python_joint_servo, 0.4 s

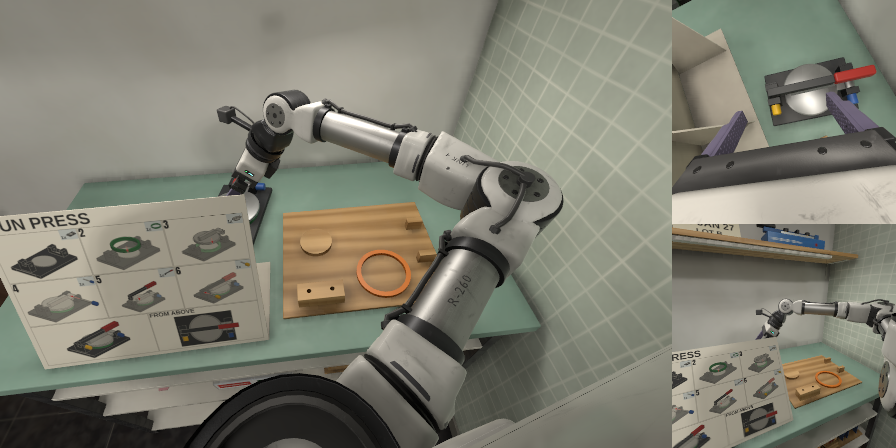R joints 67 97 -87 106 114 -56 150, 780 6 184, 30 54 -79, 90 -44 3, 110. Torso joints 620. Base. Camera 244 -27 610, 62 -23 -75, -35 -94 0
arm.servo_j([1.166, 1.699, -1.517, 1.844, 1.993, -0.979, 2.615])
arm.gripper.move(0.110)
torso.move(0.620)
base.move(0.000, 0.000, 0.000)

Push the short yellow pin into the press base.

finish()
